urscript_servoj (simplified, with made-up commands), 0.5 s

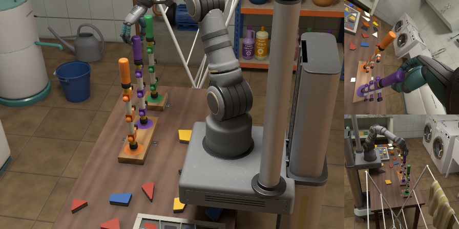R joints 53 23 0 76 36 88 -103, 391 -275 371, 0 -1 -100, 69 72 -1, 32, tips 13 17 104, 20 61 106, 5 61 105. Torso joints 588. Base. Camera -20 1079 1069, 18 -79 -58, -98 -19 -4
servoj([0.9303, 0.4058, 0.0028, 1.3260, 0.6294, 1.5288, -1.8048])
rq_move(155)
set_thumb([0.013, 0.017, 0.104])
set_index([0.020, 0.061, 0.106])
set_middle([0.005, 0.061, 0.105])
set_torso([0.588])
set_base([0.000, 0.000, 0.0000])

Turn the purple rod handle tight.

servoj([0.9157, 0.6458, 0.0758, 0.9670, 0.4970, 1.8854, -2.1091])
set_thumb([0.012, 0.017, 0.104])
set_index([0.021, 0.062, 0.106])
set_middle([0.005, 0.062, 0.105])
set_base([0.000, 0.000, -0.0001])
